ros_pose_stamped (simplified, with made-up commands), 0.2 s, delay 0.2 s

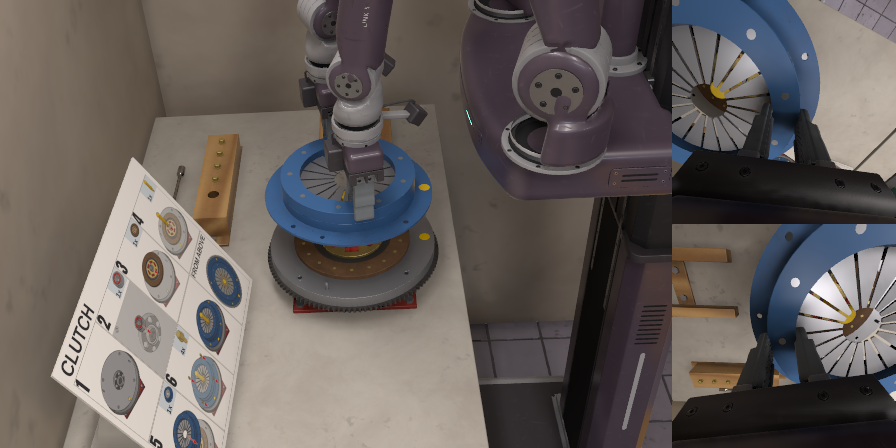R 351 -66 211, -1 -1 -100, -22 98 -1, 28. L 311 105 215, 1 -1 -100, -21 98 -1, 28. Base. Camera 298 1097 1023, 4 -76 -65, -100 0 -6
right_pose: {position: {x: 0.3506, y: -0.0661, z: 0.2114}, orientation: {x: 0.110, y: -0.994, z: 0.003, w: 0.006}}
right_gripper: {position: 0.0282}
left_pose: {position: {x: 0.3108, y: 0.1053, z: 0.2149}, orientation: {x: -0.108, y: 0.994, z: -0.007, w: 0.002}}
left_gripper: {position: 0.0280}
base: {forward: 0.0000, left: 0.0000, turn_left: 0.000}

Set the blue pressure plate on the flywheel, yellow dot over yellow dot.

right_pose: {position: {x: 0.3499, y: -0.0684, z: 0.1838}, orientation: {x: 0.108, y: -0.994, z: 0.021, w: 0.011}}
right_gripper: {position: 0.0000}
left_pose: {position: {x: 0.3099, y: 0.1051, z: 0.1832}, orientation: {x: -0.112, y: 0.993, z: -0.020, w: -0.005}}
left_gripper: {position: 0.0181}
base: {forward: 0.0000, left: -0.0001, turn_left: 0.000}
